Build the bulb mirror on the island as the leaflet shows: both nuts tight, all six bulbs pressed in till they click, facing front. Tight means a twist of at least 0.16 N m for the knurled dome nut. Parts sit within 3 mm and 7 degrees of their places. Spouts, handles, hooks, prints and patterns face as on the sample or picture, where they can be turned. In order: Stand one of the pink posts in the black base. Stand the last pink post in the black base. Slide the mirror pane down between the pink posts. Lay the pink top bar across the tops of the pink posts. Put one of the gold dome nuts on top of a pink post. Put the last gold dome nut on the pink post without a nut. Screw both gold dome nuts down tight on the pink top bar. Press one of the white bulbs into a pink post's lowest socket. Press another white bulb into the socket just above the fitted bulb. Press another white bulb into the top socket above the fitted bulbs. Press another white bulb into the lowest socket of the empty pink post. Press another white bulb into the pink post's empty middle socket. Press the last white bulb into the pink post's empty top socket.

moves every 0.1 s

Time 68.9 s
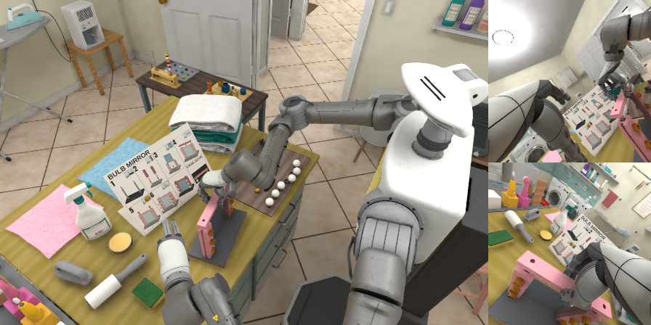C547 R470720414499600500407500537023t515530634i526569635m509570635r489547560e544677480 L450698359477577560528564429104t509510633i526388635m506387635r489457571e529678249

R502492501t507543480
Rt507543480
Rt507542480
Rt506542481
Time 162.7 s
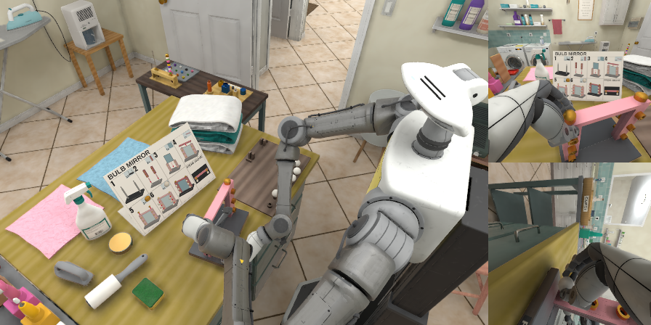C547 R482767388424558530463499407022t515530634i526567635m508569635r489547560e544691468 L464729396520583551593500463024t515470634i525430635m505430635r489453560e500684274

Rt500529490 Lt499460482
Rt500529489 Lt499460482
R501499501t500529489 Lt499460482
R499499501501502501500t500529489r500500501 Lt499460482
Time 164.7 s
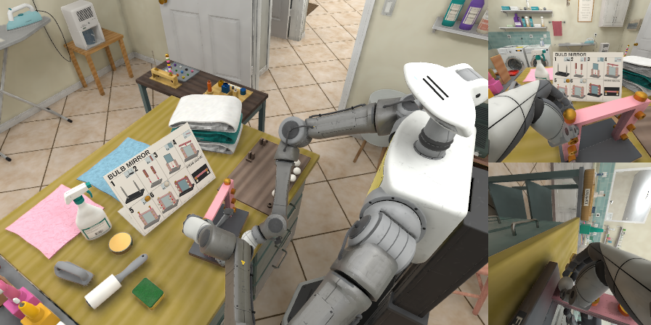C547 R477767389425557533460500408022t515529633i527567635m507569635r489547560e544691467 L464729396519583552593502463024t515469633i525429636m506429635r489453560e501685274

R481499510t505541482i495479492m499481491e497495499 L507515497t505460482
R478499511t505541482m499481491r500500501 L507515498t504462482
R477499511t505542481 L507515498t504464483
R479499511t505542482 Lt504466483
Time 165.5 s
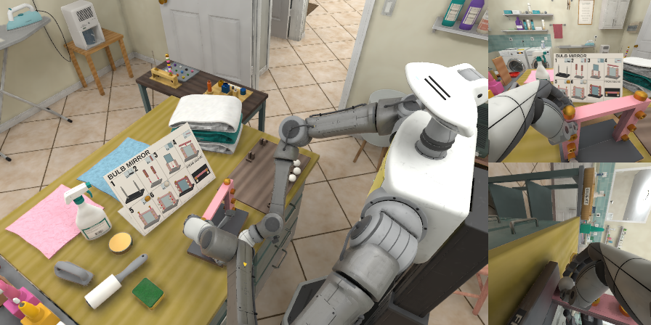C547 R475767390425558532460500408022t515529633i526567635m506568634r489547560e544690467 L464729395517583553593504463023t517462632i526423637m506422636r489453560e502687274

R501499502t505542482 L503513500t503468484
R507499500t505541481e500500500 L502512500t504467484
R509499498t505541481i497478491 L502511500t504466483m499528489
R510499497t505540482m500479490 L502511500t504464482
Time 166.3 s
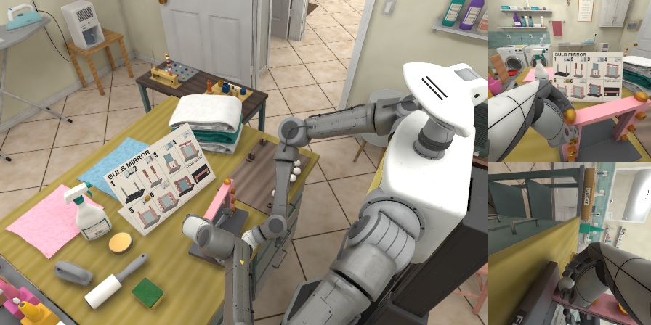C547 R477767390424556534459500409022t515530634i527567635m507569635r489547560e544690467 L464729396519583552593502463024t515470633i525430635m506430635r489453560e500685274

Rt505540481 L501511499t505459481
Rt505540481 Lt505459481
Rt505540481m499479489 Lt505459481
Rt505541481 Lt505458481
Rt504534487i496484494m499483492 Lt505458481
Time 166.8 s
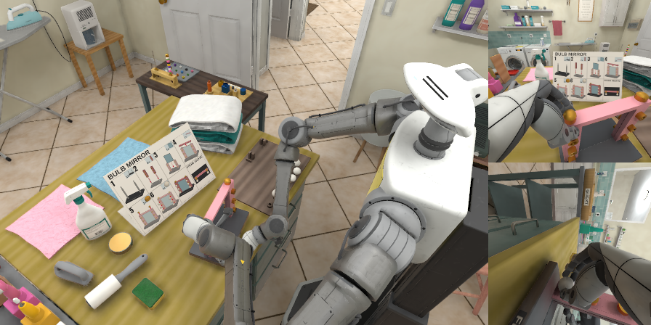C547 R477767390424556533460500409022t515530634i527567635m507569635r489547560e544690467 L464729396519583552593502463024t515471633i525432635m506431635r489453560e500685274

R503499499t501514496i498494498m500493497 L501508499t505458481
R502499499t500500499i500501500m500500501 L501505499t505458481
Rt500500499m500501500 L501502499t505458481
R501499500t500500499 L501500499t505458481
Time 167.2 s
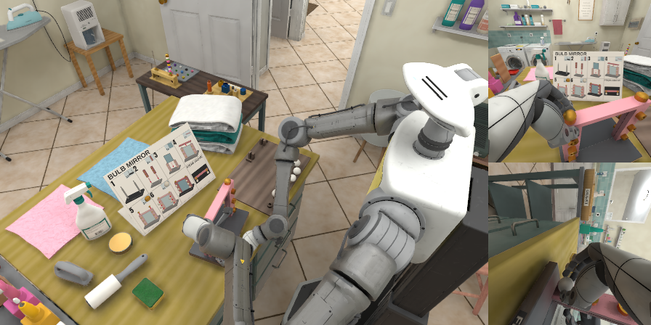C547 R477767389424556533460500409026t515528633i527569635m507571636r489547560e544690467 L464729396520583551593501463024t515471633i525431635m505431635r489453560e500685274

R501500500t500500501i500501500m500501499 L502499499t505458481
R503499499t500498501i500502500m500502500 Lt505458481
R510497497t499495500i500508500m500507500r500499503 Lt505458481
R518495494t499493500i499511500m500510500r500498506 Lt505458481
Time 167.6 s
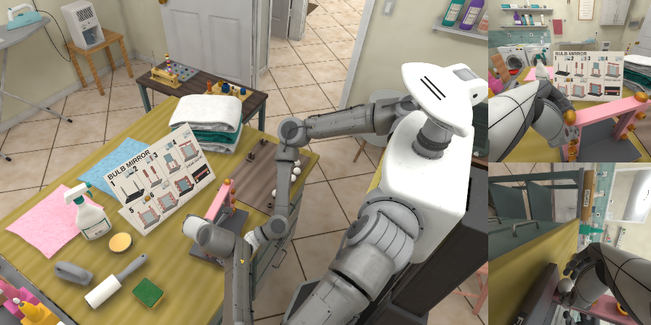C547 R480766389424556533460500409035t514524634i527574635m507576635r489546562e544691467 L464729396520584551593501463024t515471633i525431635m505431635r489453560e500685274

R527493495498502498500t499492500i499511500m500510500r500497507e502501504 Lt505458481
R533491499495504497500t499494500i499508500m500507500r500498506e505501510 Lt505458481
R530490510491506495500m500503500r500499504e510502520 Lt505458481
R523492520488508492500t500499500r500500503e515502529 Lt505458481
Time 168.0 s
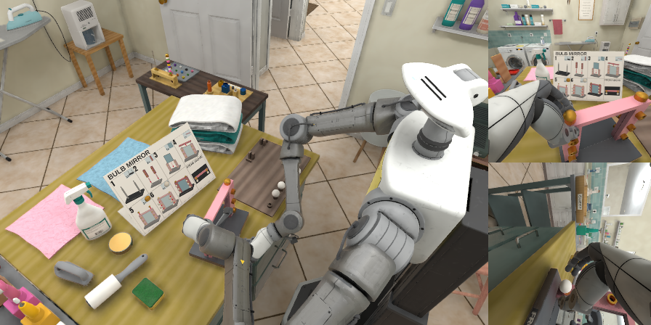C547 R492763390431564532453494412051t513517634i526584635m507585635r489543570e547691472 L464729395519584551593501464024t515471633i525431635m505431635r489453560e500685274

R517494526486509491500e518501533 Lt505458481
R515494528486509491500e520500533 Lt505458481
R515495528486509492500e522500533 Lt505458481
R515495528486509492500e523498533 Lt505458481
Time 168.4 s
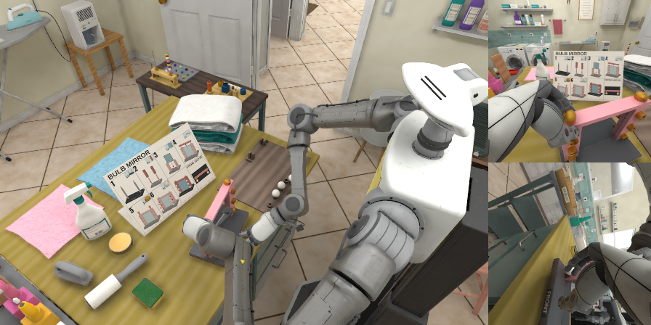C547 R498761402444579526441484421051t513517634i526584635m507584635r489544571e555691487 L464729395520584551593501464024t515471633i525431635m505431635r489453560e500685274

R515495528486509491500 Lt505458481
R514494529486509491500 Lt505458481
R514494529486510491500 Lt505458481
R515496529486509491500e529496529 Lt505458481
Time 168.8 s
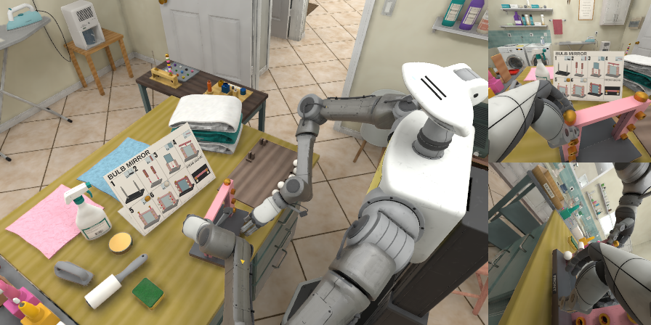C547 R505759413459590515428478434051t513517634i526584635m507584635r489544571e566691501 L464729395520584551593501464024t515471633i525431635m505431635r489453560e500685274

R515496529486509492500e530494528 Lt505458481
R514495529486509492500 Lt505458481
R514495529486509491500 Lt505458481
R515496529486509491500 Lt505458481
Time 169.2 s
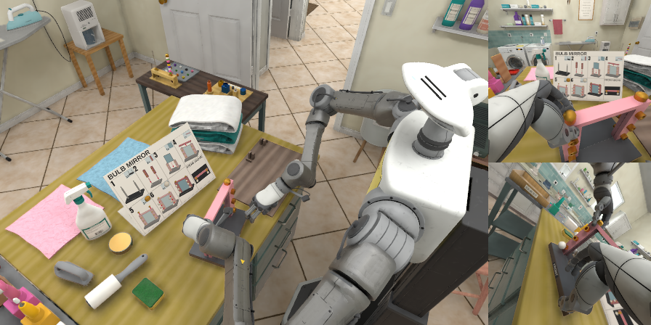C547 R511758425472596500417476449051t513517634i526584635m507584635r489544571e580688512 L464729395520584551593501464024t515471633i525431635m505431635r489453560e500685274

R515496529486509491500 Lt505458481
R515496529486509491500e532490519 Lt505458481
R514496529486509491500e532488518 Lt505458481
R515497529486510491500e533489516 Lt505458481
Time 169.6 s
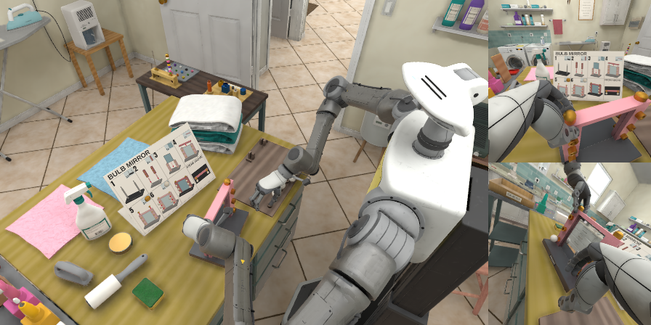C547 R517757437484597483408479466051t513517634i526584635m507584635r489544571e594684521 L464729395520584551593501464024t515471633i525431635m505431635r489453560e500685274

R515496529486510492500e532489514 Lt505458481
R515497529486509492500 Lt505458481
R515496529486509491500 Lt505458481
R515497530486509491500 Lt505458481
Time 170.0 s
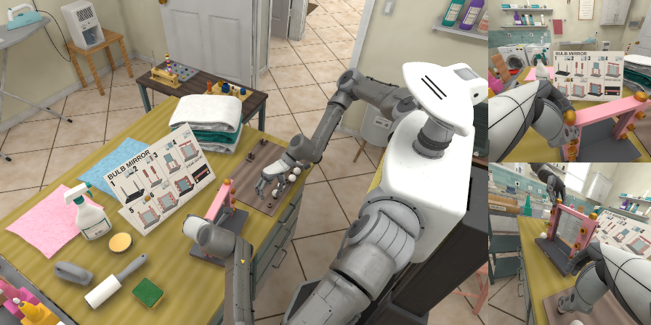C547 R523755448493593465402486483051t513517634i526584635m507584635r489544571e608679527 L464729396519584551593501464024t515471633i525431635m505431635r489453560e500685274

R515497529486509491500 L501500500t505458481
R515499529486509491500 Lt505458481
R514503527487508492500 Lt505458481
R513507524488507493500 Lt505458481
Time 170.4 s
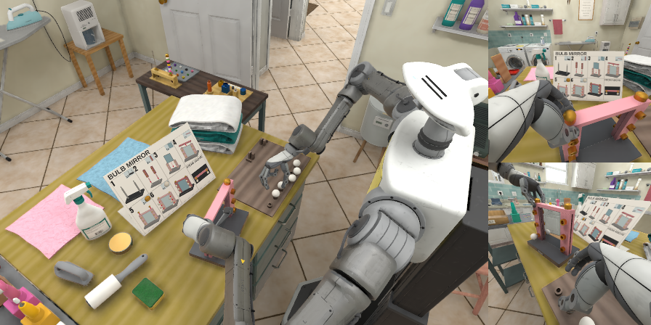C547 R529755459499585447400497496051t513517634i526584635m507584635r489544571e619674530 L464729396519584551593501464024t515471633i525431635m505431635r489453560e500685274

R509512515492505495500 Lt504458481
R505514508496503497500 Lt504458481
R502509502 Lt504458481
Lt504458481
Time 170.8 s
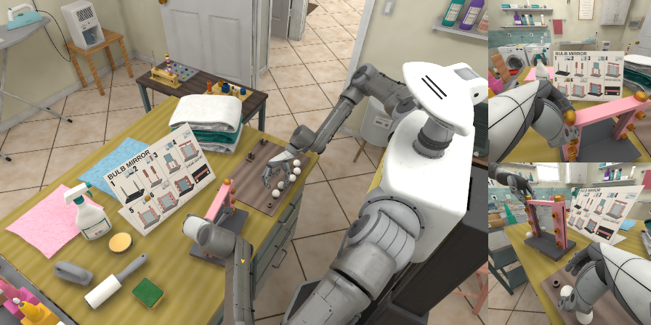C547 R531759463500582442400501500051t513517634i526584635m507584635r489544571e622675529 L464729396519584551593501464024t515471633i525431635m505431635r489453560e500685274

R501500499 Lt504458481
Lt504458481
R501501500t500502500i500499500m500499500 Lt504458481
R501505500t501505500i500495500m500495500 Lt504458481
R500511500t501505500 Lt504458481
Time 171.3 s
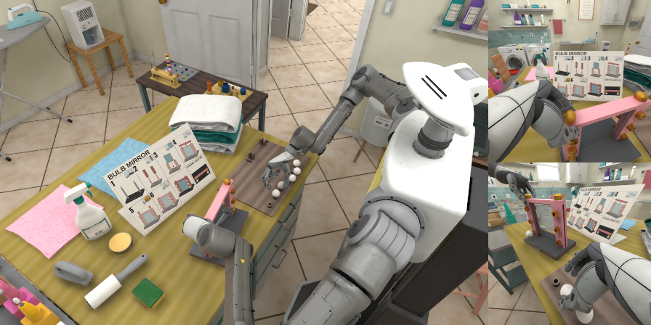C547 R531761463500582443400501500045t514520634i526581635m507581635r489544571e622676529 L464729396519584551593501464024t515471633i525431635m505431635r489453560e500685274

R500516500t501504500i500495500m500495500 Lt504458481
R501518499501500501500t501504500i500495500m500495500 Lt504458481
R501516499i500495500m500495500 Lt504458481
R501512500t501503500i500495500m500495500 Lt504458481
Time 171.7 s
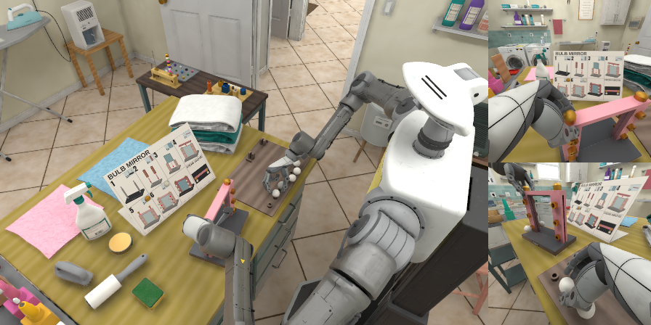C547 R531768463500582443400500500034t514525634i526575635m507575635r489544571e622683527 L464729396519584551593501464024t515471633i525431635m505431635r489453560e500685274

R500507499t501503500i500495500m500495500 Lt504458481
Rt501504500i500495500m500495500 Lt504458481
R501500500500500500500i500495500m500495500 Lt504458481
Rt499500500i499500500m500499500 Lt504458481
